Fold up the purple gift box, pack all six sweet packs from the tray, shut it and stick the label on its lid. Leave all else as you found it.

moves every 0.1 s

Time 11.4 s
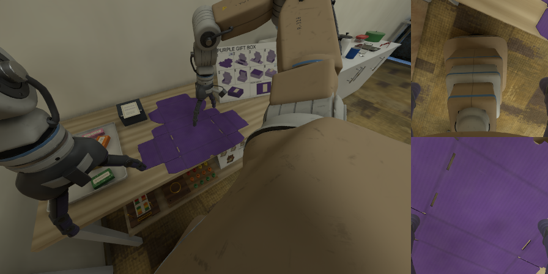C549 R500598367500600500444500417126t500426646i500574647e547505352 L452573273500600500556500583126t500575646i500426647e440485217 E444549

R500498499 L500499498
hold
hold
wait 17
R502498500500501501500
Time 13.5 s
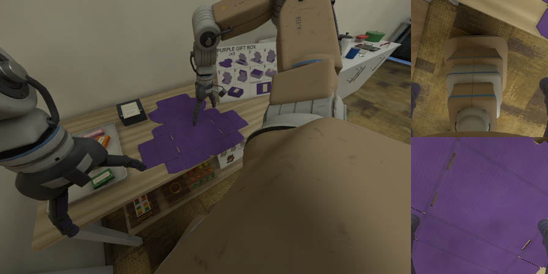C549 R499598368500600500444500417126t500426646i500574647e547505352 L452573273500600500556500583126t500575646i500426647e440485217 E444549

R503497503500502503500
R504496507500504505500
R505496511499506507500
R505496512498507509500e522510500
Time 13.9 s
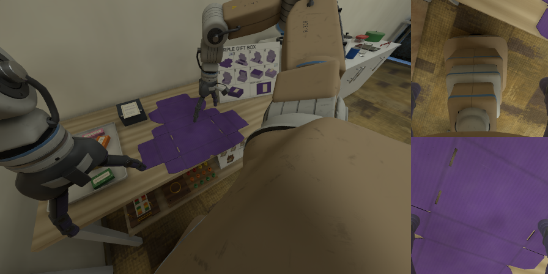C549 R501597371493600499440495420126t500426646i500574647e553508352 L452573273500600500556500583126t500575646i500426647e440485217 E444549

R505497513498507511500e526513499
R505499513498508513500e529519499
R503503513497508515500e531527499
R499506511495508517500e527533500
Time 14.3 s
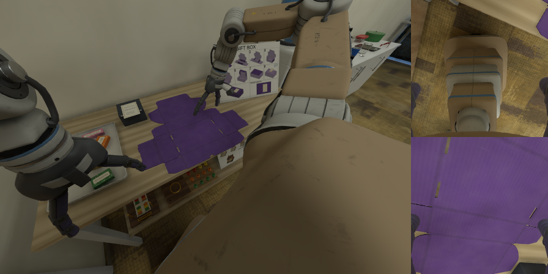C549 R501598378471596496433477429126t500426646i500574647e565516352 L452572273500600500556500583126t500575646i500426647e440485217 E444549

R493509508494507518500e525539500
R486513504494505519500e517546501
R475516499493503521500e512553501
R463516493493500522500e501557504
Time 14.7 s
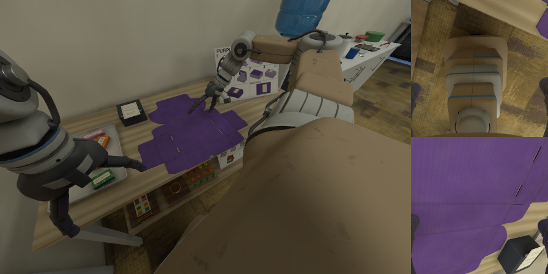C549 R493605379445583489439451437126t500426646i500574647e573535352 L452573273500600500556500583126t500575646i500426647e440485217 E444549

R450515486493497522500e489557504
R437511479493494522500e476557505
R423502472494491522500e461551507
R417495464495488520500e449542507
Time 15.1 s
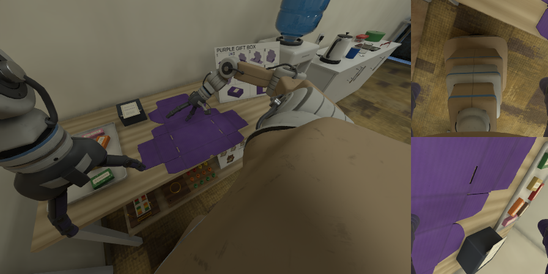C549 R464607369425561474464430438126t500426646i500574647e564557354 L452573273500600500556500583126t500575646i500426647e440485217 E444549

R411489454496486518500e439533506
R414487445497485513500e433521504
R423489438497484505500e429507502
R437496437497485497500e429495499
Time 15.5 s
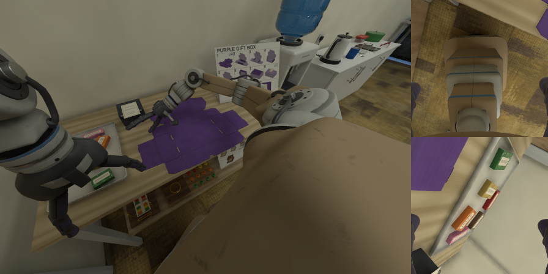C549 R434604349424548456488423437126t500426646i500574647e537567356 L452573273500600500556500583126t500575646i500426647e440485217 E444549

R452503441498487488500e431484495
R464509448502490482500e434475492
R476511461506493479500e441468489
R484509475510496479500e447463486
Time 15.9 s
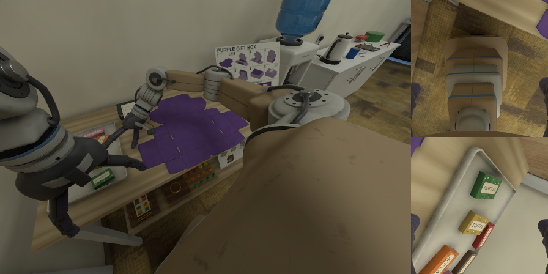C549 R417608327447566447479429433126t500426646i500574647e511557353 L452572273500600500556500583126t500575646i500426647e441485217 E444549

R489504490514499481500e454461483
R492499502517502483500e461461481
R494493511519504485500e466461479
R495488518520505487500e469462477
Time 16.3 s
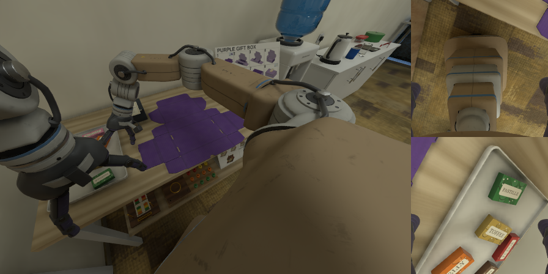C549 R414608330464587466463453420126t500426646i500574647e495542346 L452572273500600500556500583126t500575646i500426647e441485217 E444549

R496483522519506490500e475465477
R496480523517507493500e480471479
R497479522516507495500e485474482
R499481519513506497500e489480484
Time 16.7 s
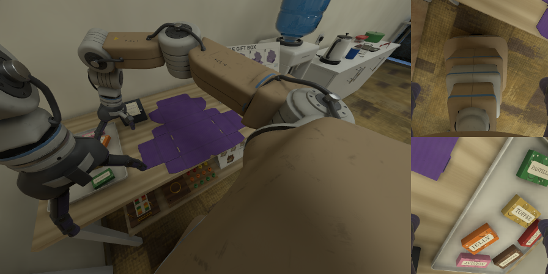C549 R413601341470595491452477416126t500426646i500574647e487529339 L453573274500600500556500583126t500575646i500426647e441485217 E444549

R499483515511505498500e491484486
R500487509507503499500
R500492504504501499500
hold
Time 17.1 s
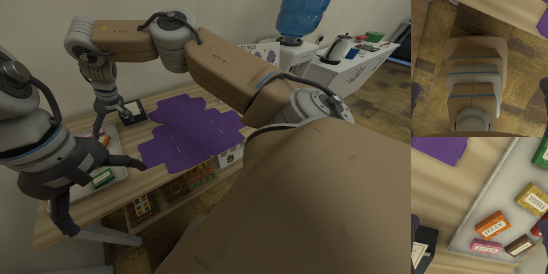C549 R412597345472596500448485416126t500426646i500574647e485524336 L453573274500600500556500583126t500575646i500426647e441485217 E444549

hold
hold
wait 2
R502498497
R502497496
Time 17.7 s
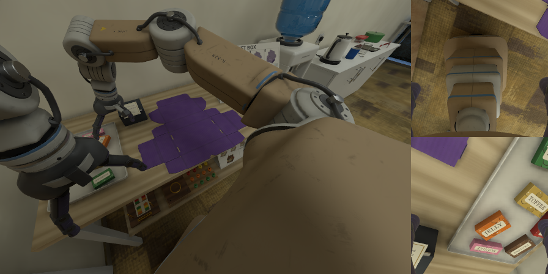C549 R412597345472596500449485416126t500426646i500574647e485524335 L453573274500600500556500583126t500575646i500426647e441485217 E444549

R502497497
hold
hold
hold
B500498497
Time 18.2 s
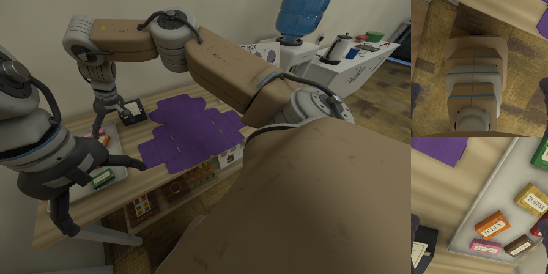C549 R412597345472596500449485416126t500426646i500574647e486523336 L453573274500600500556500583126t500575646i500426647e441485217 E444549

B499489487
B498477472
B496465457
B495455445
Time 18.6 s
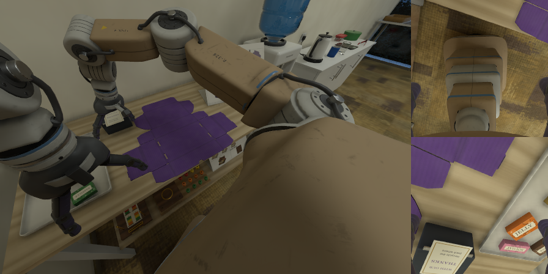C549 R413597345472596500448485416126t500426646i500574647e483523334 L453573274500600500556500583126t500575646i500426647e441485215 E444549

B494446434
B493442428
B492440426
B492440427
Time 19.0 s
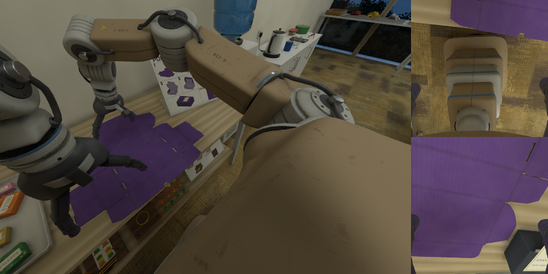C549 R413597345472596500449485416126t500426646i500574647e481523332 L453573273500600500556500583126t500575646i500426647e440485213 E444549

B493445432
B494453441
B496463454
B497474468
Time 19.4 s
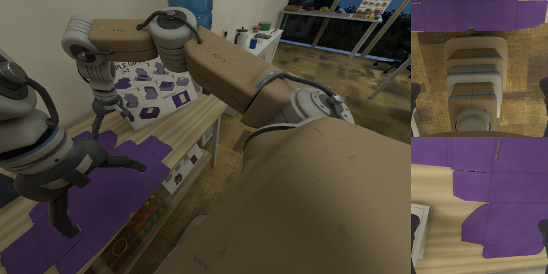C549 R412597344471596500449484416126t500426646i500574647e483523333 L452572273500600499556501583126t500575646i500426647e439485214 E444549

B499487485
hold
hold
hold
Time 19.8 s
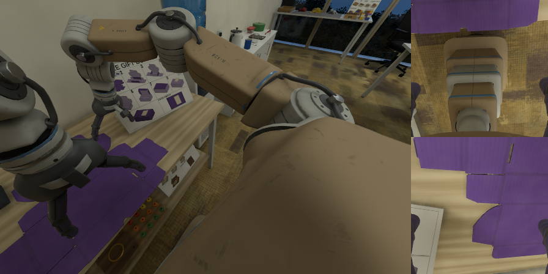C549 R412597344472596500449485416126t500426646i500574647e485523335 L452573273500600500556500583126t500575646i500426647e441485217 E444549

hold
hold
hold
hold
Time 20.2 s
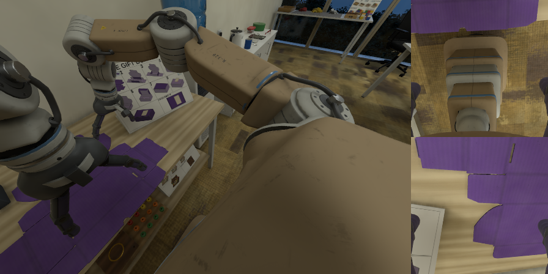C549 R412597345472596500449485416126t500426646i500574647e486523336 L452573274500600500556500583126t500575646i500426647e441485217 E444549

Rt500509500i500491500 L486502497501487498500t500491500i500510500
Rt500512500i500488500 L472506496502474497500t500488500i500512500
Rt500511500i500489500 L464508495502467496500t500489500i500511500
Rt500508499i500490499 L464508495502467496500t500492500i500511500
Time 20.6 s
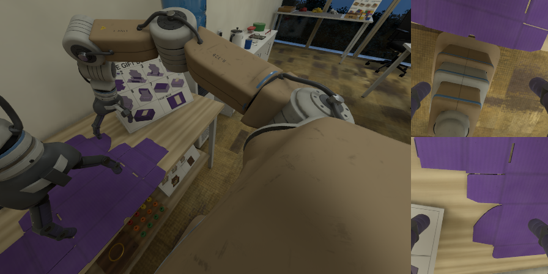C549 R412597345472596500449485416107t500438646i500562647e486523336 L441575273505600502523497597107t500562646i500438647e432488215 E444549

Rt500506500i500489500 L466508495502467496500t500493500i500511500
Rt500506500i500489500 L466508495502467496500i500511500
Rt500506500i500495500 L466507495502468496500t500494500i500511500
Rt500507500i500496500 L466507495502468496500t500494500i500511497
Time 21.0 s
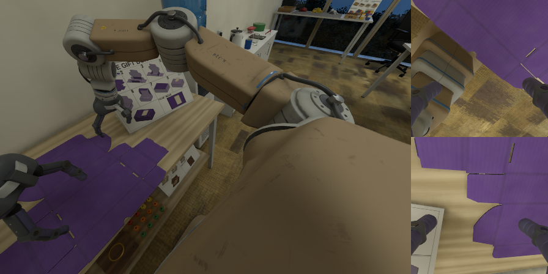C549 R413597345472596500449485416089t500446646i500551647e486523336 L427579271508599508476494597087t500555646i500452647e419493211 E444549

Rt500499500i500496500 L466507495502468496500t500493500i500511493
Rt500507501i500481499 L466508495502467496500t500492499i500512487
Rt500502500i500499500 L467508495502468496500t500492498i500505493
Ri500502500 L466507495502468497500t500492495i500504494
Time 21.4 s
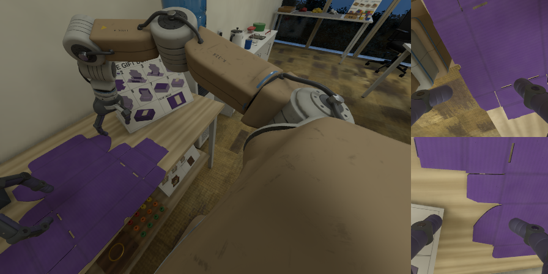C549 R413597345472596500449485416075t500450647i500542647e486523336 L413583270509598515434495575064t500545645i500464636e409499205 E444549

Rt500500499i500509500 L467507495502468497500t500492492
L467508495502467496500t500495494e486513490
Ri500502500 L467508496502467496500t500496494i500500499
L467507496502468496500t500497495
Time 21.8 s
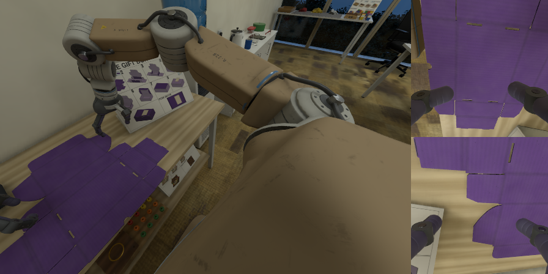C549 R413597345472596500449485416082t500450646i500549647e486523336 L400586269507598521409498541055t500538638i500466634e403504200 E444549

L466507495502468496500t500497496
L466507496502467496500t500498502i500504499
L468508496502468497500t500501503i500500499
L468508496502468497500t500499500i500501500
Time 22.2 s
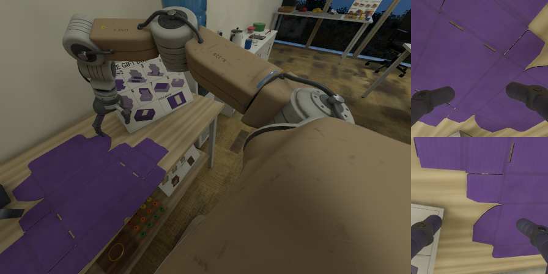C549 R413596345472596500449485416082t500451646i500549647e486523336 L384590268501597526401504489052t500536637i500467633e398510197 E444549

L467507496502468497500t500499496i500498500
L466507496502467496500
L466508496502467496500t500500498
L468507496502468497500
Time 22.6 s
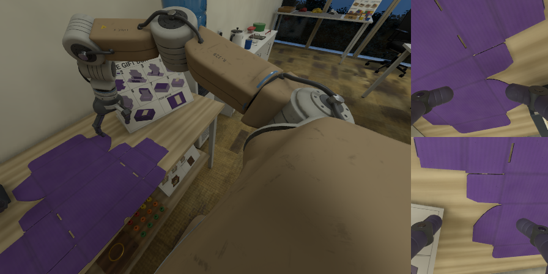C549 R413596345472596500449485416082t500451646i500549647e486523336 L369594266495596527417511445052t500534633i500466634e396516197 E444549

L468507496502468497500
L470507496502469497500
L481504497501480498500
hold
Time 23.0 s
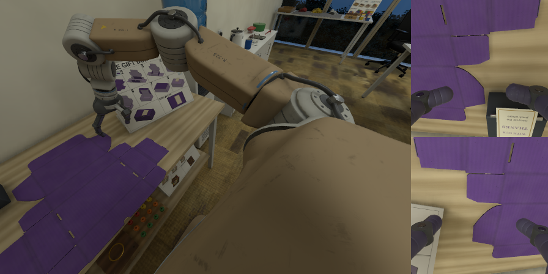C549 R413597345472596500449485416082t500451646i500549647e486523336 L358597265490596526442515420052t500535633i500466634e396521201 E444549

hold
hold
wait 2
R503499500
R503499501 L504498499
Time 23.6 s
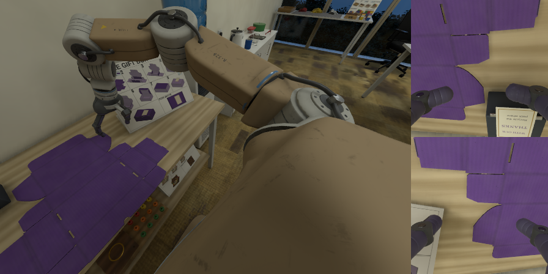C549 R413596345472596500449485416082t500451646i500549647e486523336 L359596265489596526441515420052t500535633i500466634e396521201 E444549

R503499500
hold
hold
hold
E504500
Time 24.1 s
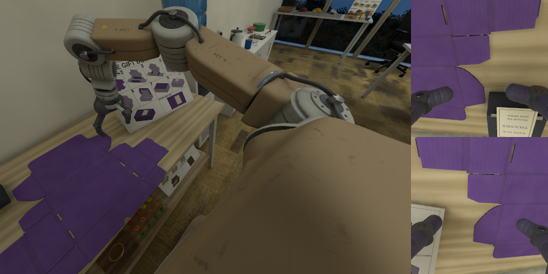C549 R413597345472596500449485416082t500451646i500549647e487523336 L359596265489596526441515420052t500535633i500466634e396521201 E444549

E521499
E549497
E583496
E613494
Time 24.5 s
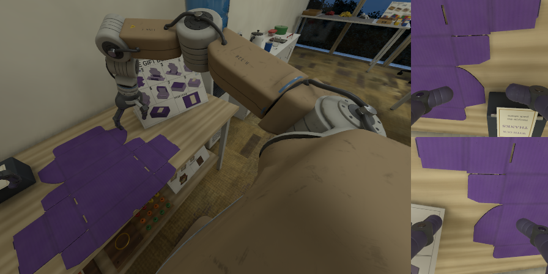C549 R433597357472596504436485425082t500451646i500549647e504523337 L366596287493596527429515431052t500535633i500466634e392521218 E453548

E637493
E651492
E656492
E651493
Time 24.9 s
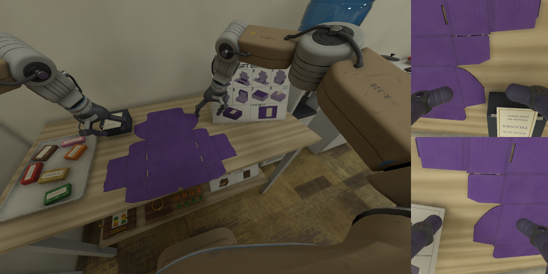C547 R515597373479596519405485474082t500451646i500549647e563524316 L421597352510596526403515482052t500535633i500466634e404521280 E487547

E634493
E607495
E571496
hold
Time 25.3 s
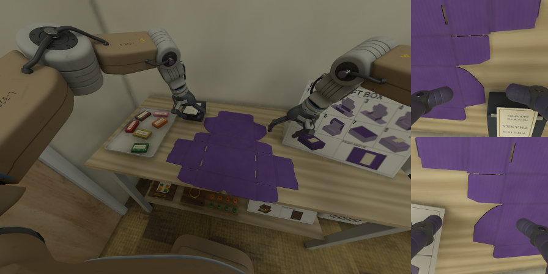C546 R582598348491596527404485523082t500451646i500549647e596524275 L489597374521596518406515531052t500535633i500466634e439522319 E516545

hold
hold
hold
hold
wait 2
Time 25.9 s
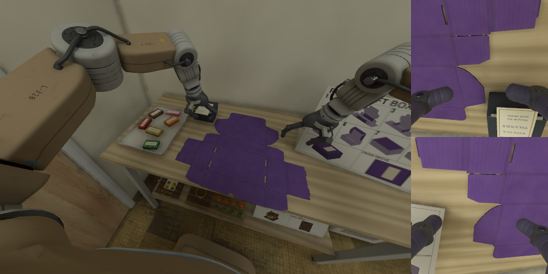C545 R588598343493596527405485528082t500451646i500549647e599524269 L498598375522596517408515537052t500535633i500466634e444522323 E519545

R499513498 L498516499
R499527499 L496534500e502518504
R499535500 L495544501500499500500
R499535499 L496542501
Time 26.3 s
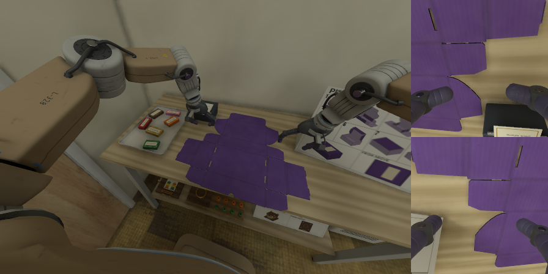C545 R588607343493596527405485528082t500451646i500549647e599530270 L497610375522596517408515536052t500535633i500466634e444528324 E519545

R498537497 L496542499
R498538496 L498539497
R498531495 L498531495
R498522493 L498521493
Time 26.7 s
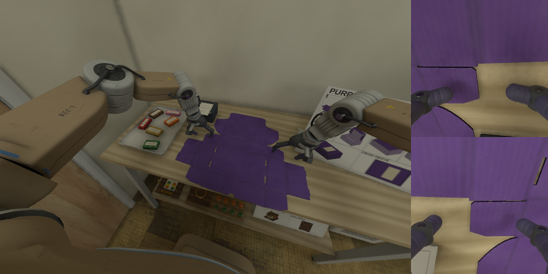C545 R588623342493596527405485528082t500451646i500549647e599540271 L496626375522596517408515536052t500535633i500466634e444538325 E519545

R497511490 L497511490
R496503487 L496503486
R493501478 L493499479
R491501472 L491499474
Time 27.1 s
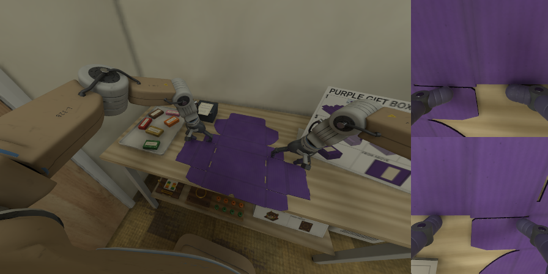C545 R586626338494596528405486528082t500451646i500549647e605541268 L494629370522596518408515536052t500534633i500466634e439539326 E519545

R492501476t500500501 L492499477
R495499484 L495497486
R495490493 L501488493t500501501
R493481499500501501500 L505478493499499499500
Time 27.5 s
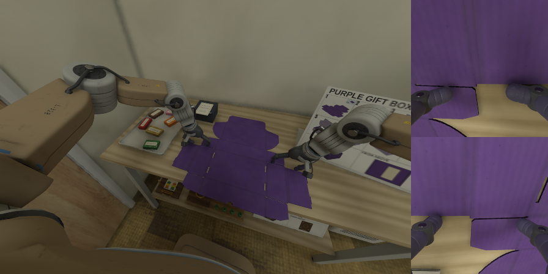C545 R584624331493596527405485528082t500451646i500549647e610540265 L492628364522596518408515536052t500535633i500466634e433538326 E519545

R486480501501500499500e491487506 L507479474494492497500e496488499
R479486500502499496500 L506485452489485494500
R475490500503498495500 L505489440486482493500
R474492500503498495500 L505490438486481493500
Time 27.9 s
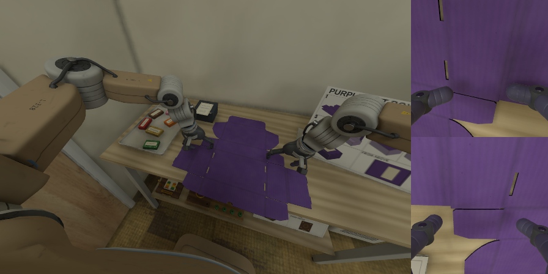C545 R576619332497595530404489527082t500451647i500549647e606536267 L495621347526596510405525517053t500535634i500466634e428535326 E519545

R474492500502499495500 L505491439485481493500
R474492500502499495500 L505491438485481493500e487505499
R475492499503498495500e486498508 L505490437485480493500e489504499
R475493499503498495500e478495510 L506490438485481493500e491506499
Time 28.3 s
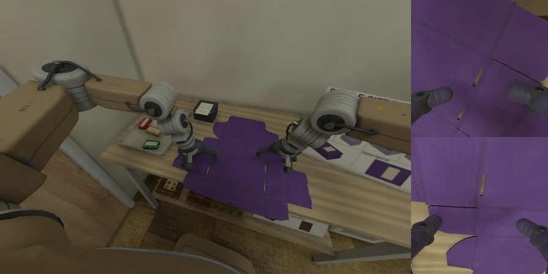C545 R566615332503594534403494524082t500451647i500549647e599534271 L497617322535594500407534484053t500535634i500466634e422536325 E519545

R475493499502499495500 L506490438485481492500e495508499
R475494500502499495500 L505490441486482493500
R477506502 L503495462491489496500
R479519505 L502497484495496498500
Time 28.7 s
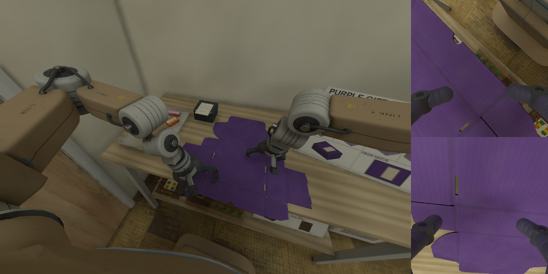C545 R556615334508593536403500523082t500451647i500549647e588533276 L499614301543590494417537457053t500535634i500466634e422539325 E519545

R487527504
R495529501
R500525498501500500500
R501518497 L501499498
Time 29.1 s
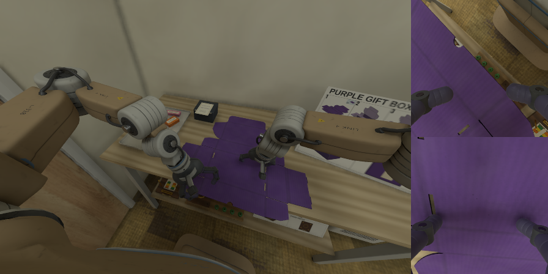C545 R552627335508593536403500523082t500451647i500549646e584541277 L500614300544589493418537457053t500535634i500466634e421540325 E519545

R501511497
hold
hold
Ri500501502
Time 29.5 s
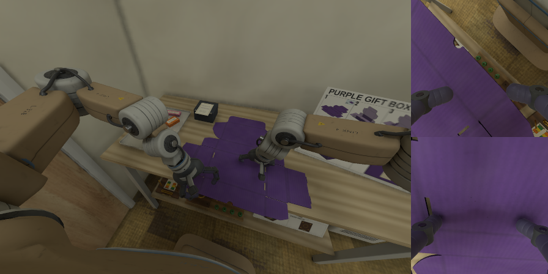C545 R552627336507592538403498523081t500450646i500548645e585542278 L500614300544589493418537457053t500535634i500466634e421540326 E519545

hold
Rt500500499 L501499500
hold
L501498500
Ri500502502
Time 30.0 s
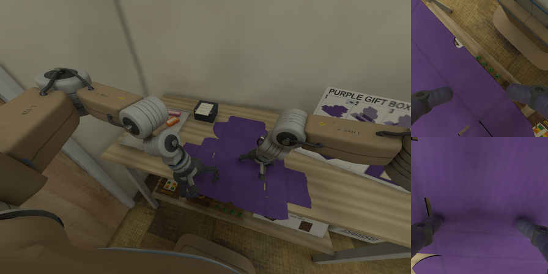C545 R552627336507592538403498523081t500450645i500548645e586542278 L500615301544589493418537457053t500535634i500466634e421540326 E519545

Rt500500501i500502503
L501503499
R501510497 L501521501
R501512497 L502539503
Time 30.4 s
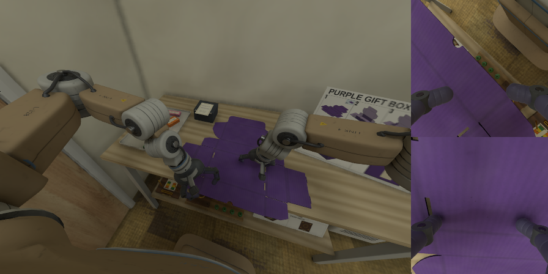C545 R552627336506592538403497523081t500450646i500548646e586542278 L500618301544590493418537457053t500535634i500466634e421543326 E519545

Ri500503502 L502540503
L503531504501499500500
L506518507
Rt500501501i500504502 L509508510
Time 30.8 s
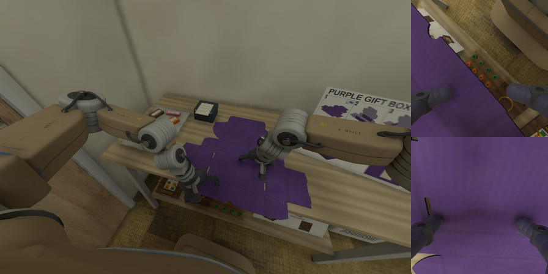C545 R552627336506592538403497523081t500450646i500548646e586542278 L502632303544590493418537456053t500535634i500466634e422553325 E519545

L509501512
L507497512
Ri500504502 L505487509
L503478505e501482503
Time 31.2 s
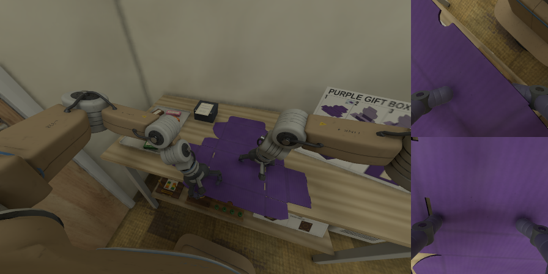C545 R552627336507592538403497523081t500451646i500548646e586542278 L504632308544590493418537456053t500535634i500466634e424553326 E519545

Ri500505502 L503472507t500499499
L504472510501500501500
L506476512504500505500t500496498
L507482512507499509500
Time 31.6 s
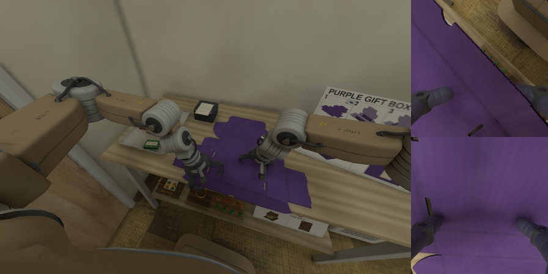C545 R552627336507592538403497523081t500451646i500549647e586542278 L506621312542591495417536457057t500539635i500466634e426544327 E519545

L507485513510498512500t500494497
L507486514510498512500t500493497
Ri500505502 L509487521507499508500
Rt500500499 L511489528t500493498
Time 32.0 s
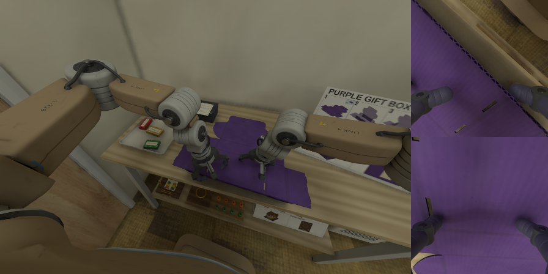C545 R552627336507592538403497523081t500451646i500549647e585542278 L508616318529595507414529459055t500537633i500466634e439536327 E519545

L511494532
L511501532t500493498
L509507527e508502500
Rt500499501 L507509521
